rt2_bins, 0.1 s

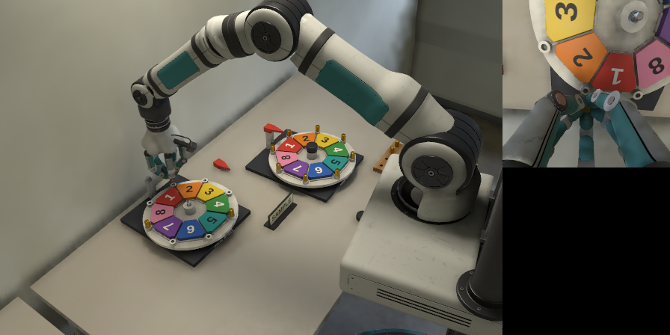R 716 -33 95, 0 0 -100, 86 51 0, 6, tips 0 -10 146, 10 -3 146, 7 9 146, -7 10 146, -11 -3 146. Base. Camera 13 726 912, 40 -67 -63, -89 -46 -7

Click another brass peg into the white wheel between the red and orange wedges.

0 128 128 125 128 128 128 221 128 128 128 128 128 128 128 128 128 128 128 128 128 128 128 128 128 128
